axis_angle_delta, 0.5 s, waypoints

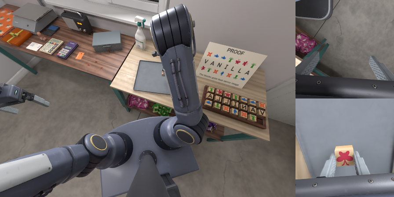R 467 -253 87, 1 0 -100, 91 -42 1, 36. L 289 412 294, 0 0 -100, 0 100 0, 110. Base. Head -14 66. Camera 30 -14 709, 39 -10 -91, -25 -97 0

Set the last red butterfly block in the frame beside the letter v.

right position: -14.6 -15.3 0.0; rotation: 0.03 0.04 -1.00 3.5; gripper: 2.9
left position: 0.0 0.0 0.0; rotation: 0.65 -0.76 0.04 0.1
base: 0.0 0.0 0.0
